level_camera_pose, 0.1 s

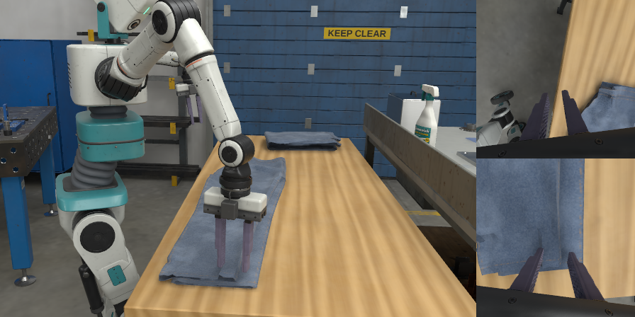R -5 479 891, -2 100 1, 94 2 -34, 47. L -175 335 1880, 14 99 3, 96 -14 24, 25. Base. Camera 517, 0 26 97, 100 -1 0
R499620473498600501594502466047 L456584720514599503596486524025 B500500500

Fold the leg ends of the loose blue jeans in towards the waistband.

R499623473
